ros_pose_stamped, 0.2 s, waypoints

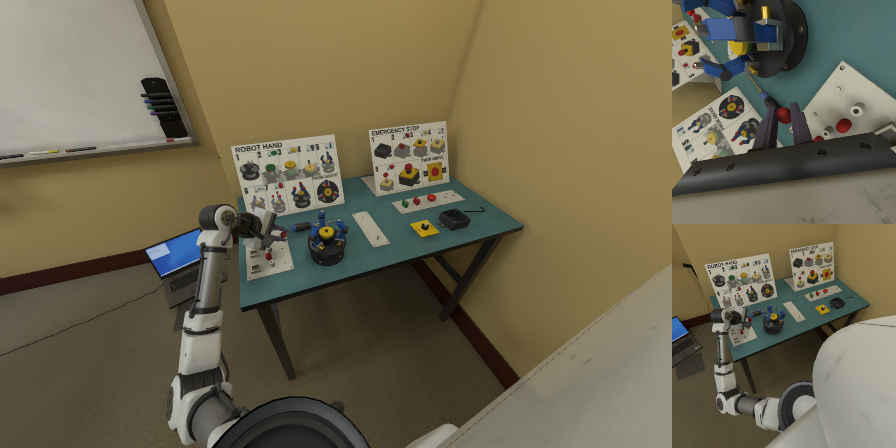R 789 -112 959, 25 -65 -72, -47 56 -68, 19. Base. Head -26 41. Camera 246 -37 1453, 68 -33 -65, -44 -90 0
pose: {position: {x: 0.7888, y: -0.1120, z: 0.9587}, orientation: {x: -0.277, y: 0.884, z: -0.375, w: 0.024}}
gripper: {position: 0.0188}
base: {forward: 0.0000, left: 0.0000, turn_left: 0.000}
head: {pan: -0.451, tilt: 0.711}

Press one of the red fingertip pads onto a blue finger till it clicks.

pose: {position: {x: 0.7844, y: -0.1210, z: 0.9787}, orientation: {x: -0.112, y: 0.920, z: -0.357, w: 0.115}}
gripper: {position: 0.0000}
base: {forward: 0.0004, left: 0.0005, turn_left: 0.000}
head: {pan: -0.448, tilt: 0.712}
